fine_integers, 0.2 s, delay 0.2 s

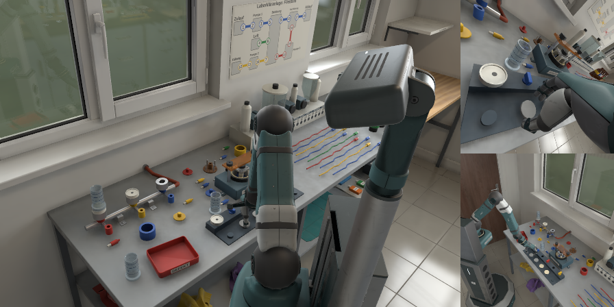R 162 -469 50, 0 1 -100, 18 -98 -1, 55, tips 15 11 125, 21 82 126, 4 82 126. Base. Camera 115 641 1025, 9 -85 -53, -99 -14 5
16170,-46900,4974,-31234,-2851,5,5540,1519,1146,12455,2078,8193,12551,401,8180,12550,0,0,0

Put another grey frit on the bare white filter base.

16133,-46900,2851,-31231,-2871,-18,5507,1506,1169,12455,2073,8173,12550,397,8160,12546,0,0,0
